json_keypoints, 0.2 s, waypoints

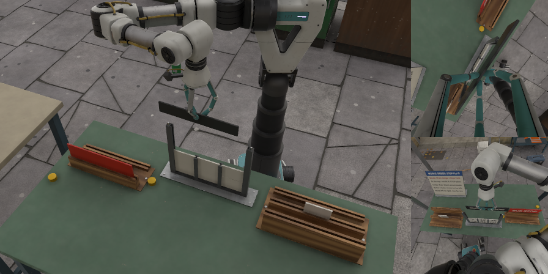R 310 -298 359, -4 1 -100, -93 36 4, 12, tips 0 -7 199, 13 8 199, -14 8 199. Base. Camera 1214 -247 1223, -68 -2 -73, -3 100 0
{"arm": {"points": [314.2, -299.0, 478.8, 325.1, -304.1, 358.3, 294.8, -292.6, 359.4], "thumb": [0.0, -6.6, 199.2], "index": [13.2, 8.3, 198.9], "middle": [-13.6, 7.8, 199.2]}, "base": [0.0, 0.0, 0.000]}

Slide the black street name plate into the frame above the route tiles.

{"arm": {"points": [318.8, -265.7, 449.8, 323.5, -267.5, 329.5, 304.9, -260.4, 330.4], "thumb": [0.0, -0.2, 196.9], "index": [11.3, 3.1, 197.5], "middle": [-11.5, 2.2, 198.0]}, "base": [-0.1, -0.1, 0.000]}
